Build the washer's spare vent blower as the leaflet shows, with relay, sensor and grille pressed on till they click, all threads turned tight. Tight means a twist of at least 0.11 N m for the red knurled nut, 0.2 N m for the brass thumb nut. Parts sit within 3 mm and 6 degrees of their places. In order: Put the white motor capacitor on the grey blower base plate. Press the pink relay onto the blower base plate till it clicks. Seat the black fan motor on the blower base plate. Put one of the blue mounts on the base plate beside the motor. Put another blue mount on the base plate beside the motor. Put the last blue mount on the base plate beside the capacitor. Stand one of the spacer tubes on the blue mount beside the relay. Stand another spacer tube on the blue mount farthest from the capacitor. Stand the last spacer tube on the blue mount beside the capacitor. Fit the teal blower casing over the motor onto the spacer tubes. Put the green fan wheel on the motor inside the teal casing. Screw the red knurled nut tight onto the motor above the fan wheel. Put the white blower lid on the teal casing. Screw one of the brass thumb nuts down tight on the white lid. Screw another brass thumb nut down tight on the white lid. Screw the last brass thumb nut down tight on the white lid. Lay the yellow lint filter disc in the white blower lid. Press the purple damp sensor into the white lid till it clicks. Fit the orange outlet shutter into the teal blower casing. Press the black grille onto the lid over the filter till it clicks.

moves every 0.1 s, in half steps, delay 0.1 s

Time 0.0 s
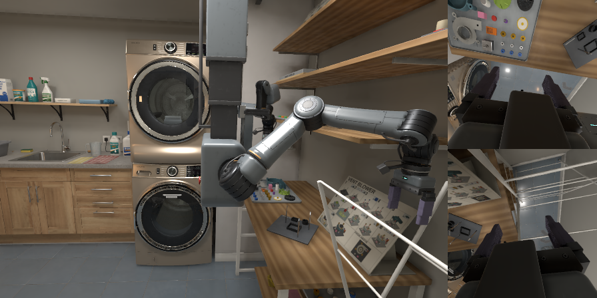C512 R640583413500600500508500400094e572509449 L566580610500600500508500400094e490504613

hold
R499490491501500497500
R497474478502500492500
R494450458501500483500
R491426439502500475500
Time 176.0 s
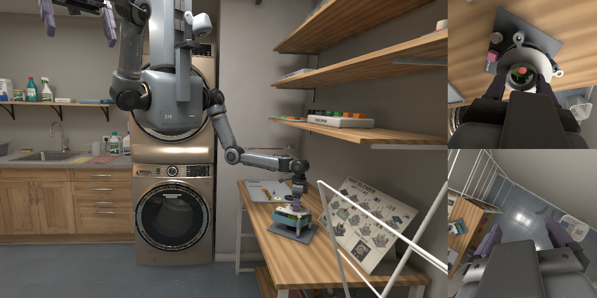C512 R430474369530590469429500430094e418423464 L591630519500600500466500406062e514573565

L499512498
L502510499
L501510502
L500512500
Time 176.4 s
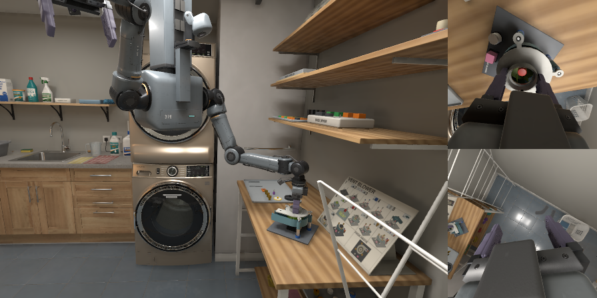C512 R430474369530590469429500430094e418423464 L591632519500600500466500406062e514573565

L500512500
L500510500
L500510500
L500510500
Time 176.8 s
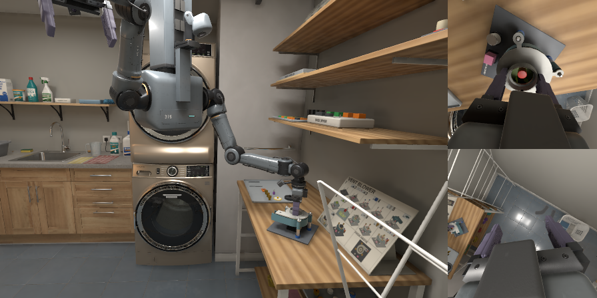C512 R430474369530590469429500430094e418423464 L591635519500600500466500406062e514573565

L500506500
hold
hold
L500500500500500500500
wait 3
L500500500500500500510
L500500500500500500508
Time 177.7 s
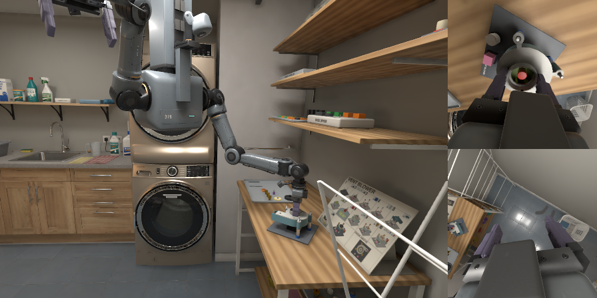C512 R430474369530590469429500430094e418423464 L591635519500600500466500406062e514573565

hold
hold
L500492500
L499474503
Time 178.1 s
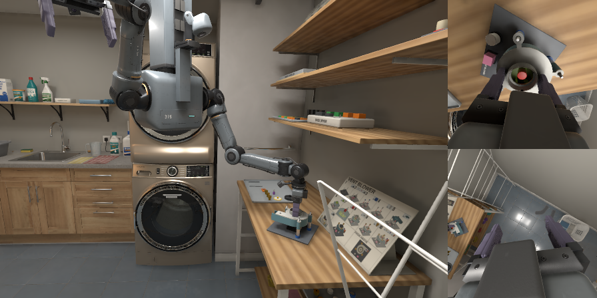C512 R430474369530590469429500430094e418423464 L591635519500600500466500406071e514573565

L497462517500496500500
L491464549500490500500
L486478584500480500500
L483500612500466500500
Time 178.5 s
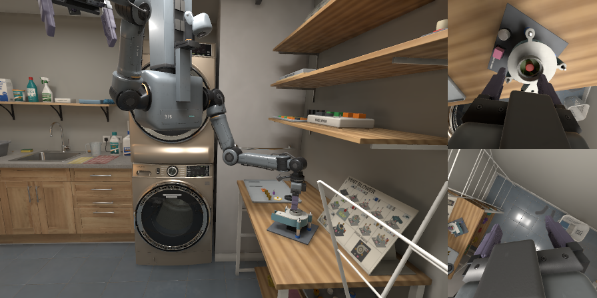C512 R430473369530590469429500430094e418423464 L590628526500600500472500404070e511575567

L480520623500458500500
L480528626501454502500
L481526625503454501500
L481524625502454499500
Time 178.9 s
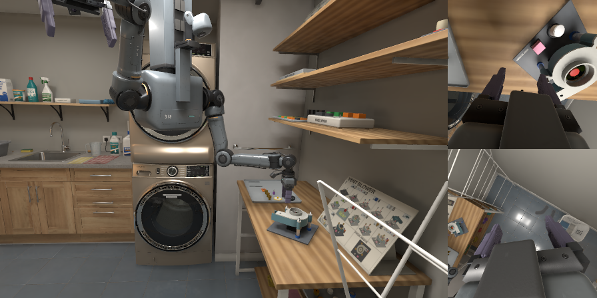C512 R430474369530590469429500430094e418423464 L586632553500600500504500400070e500580576

L480526626500452500500
L480526626500452500500
L481526625502454499500
L480526626503454501500
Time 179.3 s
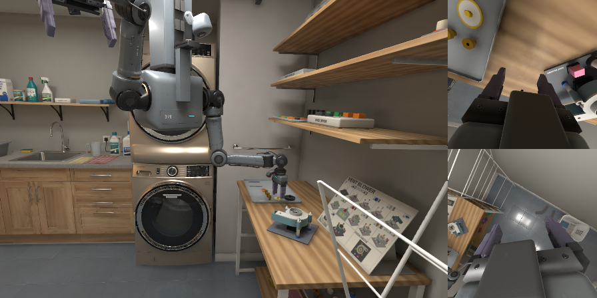C512 R430474369530590469429500430094e418423464 L582637580500600499539499408070e492582582

L480526623501456502500
L482524615500466500500
L483524595502478499500
L489526560502488499500
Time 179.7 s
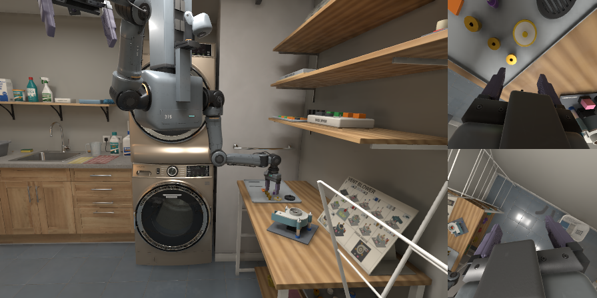C512 R430474369530590469429500430094e418423464 L577643607500600500564500423070e490582585

L495524529
L501514509
L501504502
hold
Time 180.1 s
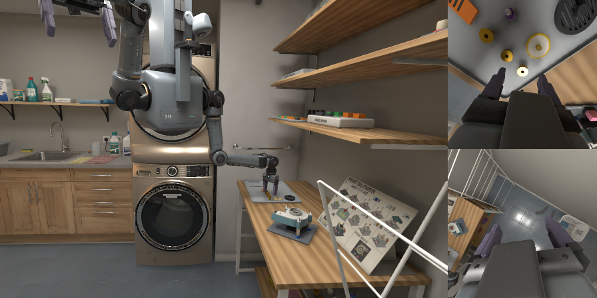C512 R430474369530590469429500430094e418423464 L576647612500600500566500425070e490582586

hold
L500500500500500500467
hold
hold
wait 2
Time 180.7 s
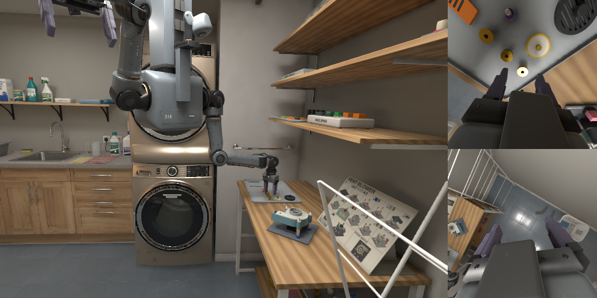C512 R430474369530590469429500430094e418423464 L576647613500600500566500425052e490582586

hold
hold
hold
L500512500
L500524500
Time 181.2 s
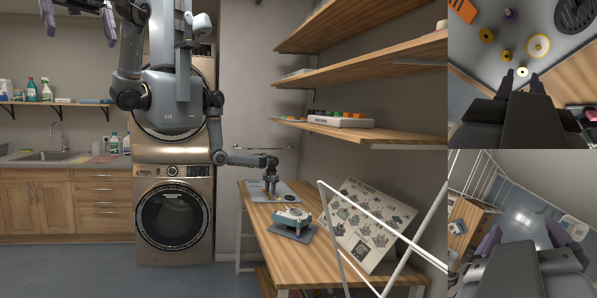C512 R430474369530590469429500430094e418423464 L577647612500600500566500425037e490582586

L500536500
L502544499
L499538498
L499526498
